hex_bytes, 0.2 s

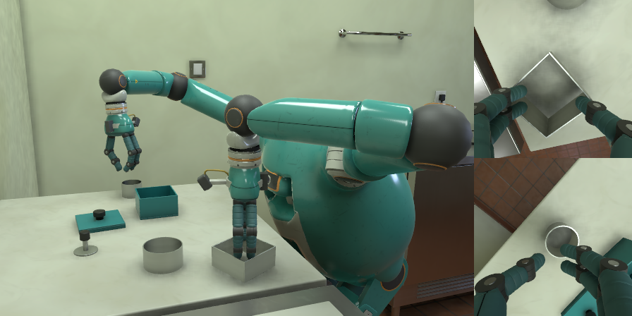R -319 287 1151, 9 100 -4, 90 -10 -42, 18, tips 0 -19 145, 12 17 146, -12 17 146. L 15 323 719, 0 100 1, -1 -1 100, 60, tips 0 37 145, 12 -40 146, -12 -40 146. Base. Camera 375, 0 22 98, 100 -1 0

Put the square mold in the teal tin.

800800800800800800DAD80080080080080080080080080083785370380780080F00080083A7E28007DB7F98007DC7F3800800800
